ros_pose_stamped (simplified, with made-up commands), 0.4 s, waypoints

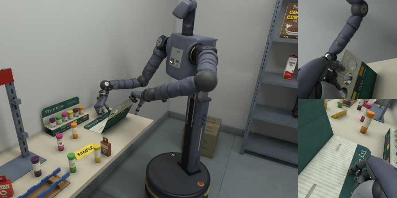R 546 -148 814, -19 30 -93, 82 57 2, 71, tips 13 -16 120, 15 97 126, 7 43 74, -10 40 66, -21 39 60. L 420 48 956, 30 -41 -86, 21 91 -36, 72, tips 15 12 123, 15 -106 123, 6 -44 75, -10 -40 66, -21 -39 60. Base. Camera 888 1129 1502, -43 -82 -39, -89 45 4
right_pose: {position: {x: 0.5457, y: -0.1485, z: 0.8136}, orientation: {x: -0.452, y: -0.873, z: -0.093, w: 0.156}}
right_gripper: {position: 0.0711}
right_thumb: {thumb_x: 0.0128, thumb_y: -0.0158, thumb_z: 0.1203}
right_index: {index_x: 0.0154, index_y: 0.0973, index_z: 0.1257}
right_middle: {middle_x: 0.0065, middle_y: 0.0431, middle_z: 0.0743}
right_ring: {ring_x: -0.0097, ring_y: 0.0400, ring_z: 0.0660}
right_little: {little_x: -0.0213, little_y: 0.0393, little_z: 0.0599}
left_pose: {position: {x: 0.4199, y: 0.0483, z: 0.9565}, orientation: {x: 0.073, y: 0.961, z: -0.203, w: 0.171}}
left_gripper: {position: 0.0724}
left_thumb: {thumb_x: 0.0151, thumb_y: 0.0123, thumb_z: 0.1230}
left_index: {index_x: 0.0149, index_y: -0.1064, index_z: 0.1234}
left_middle: {middle_x: 0.0061, middle_y: -0.0439, middle_z: 0.0745}
left_ring: {ring_x: -0.0100, ring_y: -0.0398, ring_z: 0.0659}
left_little: {little_x: -0.0215, little_y: -0.0387, little_z: 0.0601}
base: {forward: 0.0000, left: 0.0000, turn_left: 0.000}

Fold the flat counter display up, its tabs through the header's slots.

right_pose: {position: {x: 0.5427, y: -0.1475, z: 0.8115}, orientation: {x: -0.450, y: -0.875, z: -0.083, w: 0.160}}
right_gripper: {position: 0.0654}
right_thumb: {thumb_x: 0.0151, thumb_y: -0.0129, thumb_z: 0.1228}
right_index: {index_x: 0.0156, index_y: 0.0910, index_z: 0.1268}
right_middle: {middle_x: 0.0066, middle_y: 0.0431, middle_z: 0.0742}
right_ring: {ring_x: -0.0098, ring_y: 0.0406, ring_z: 0.0659}
right_little: {little_x: -0.0212, little_y: 0.0393, little_z: 0.0598}
left_pose: {position: {x: 0.3974, y: 0.0802, z: 0.9301}, orientation: {x: 0.072, y: 0.955, z: -0.220, w: 0.183}}
left_gripper: {position: 0.0720}
left_thumb: {thumb_x: 0.0150, thumb_y: 0.0120, thumb_z: 0.1231}
left_index: {index_x: 0.0148, index_y: -0.1053, index_z: 0.1240}
left_middle: {middle_x: 0.0064, middle_y: -0.0437, middle_z: 0.0750}
left_ring: {ring_x: -0.0100, ring_y: -0.0399, ring_z: 0.0659}
left_little: {little_x: -0.0212, little_y: -0.0389, little_z: 0.0600}
